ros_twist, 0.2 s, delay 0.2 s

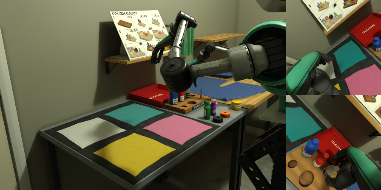R 610 -262 968, 1 0 -100, 98 20 1, 39, tips 15 20 124, 21 73 126, 4 74 126, -12 74 122, -28 76 109. L 522 85 1136, 0 0 -100, -100 0 0, 96, tips 15 12 123, 21 -106 124, 4 -106 125, -13 -107 122, -28 -104 102. Base. Camera -217 1057 1365, 65 -70 -30, -74 -67 -3

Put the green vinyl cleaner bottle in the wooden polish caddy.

right_twist: {linear: {x: -0.130, y: 0.086, z: -0.004}, angular: {x: -0.01, y: -0.03, z: -0.64}}
right_gripper: {position: 0.040}
right_thumb: {thumb_x: 0.000, thumb_y: 0.000, thumb_z: 0.000}
right_index: {index_x: 0.000, index_y: 0.000, index_z: 0.000}
right_middle: {middle_x: 0.000, middle_y: 0.005, middle_z: 0.000}
right_ring: {ring_x: 0.000, ring_y: 0.000, ring_z: 0.000}
right_little: {little_x: 0.000, little_y: 0.005, little_z: 0.000}
left_twist: {linear: {x: 0.000, y: 0.000, z: 0.000}, angular: {x: 0.00, y: 0.00, z: 0.00}}
left_gripper: {position: 0.096}
left_thumb: {thumb_x: 0.000, thumb_y: 0.000, thumb_z: 0.000}
left_index: {index_x: 0.000, index_y: 0.000, index_z: 0.000}
left_middle: {middle_x: 0.000, middle_y: 0.000, middle_z: 0.000}
left_ring: {ring_x: 0.000, ring_y: 0.000, ring_z: 0.000}
left_little: {little_x: 0.000, little_y: 0.000, little_z: 0.000}
cmd_vel: {linear: {x: 0.000, y: 0.000}, angular: {z: 0.00}}
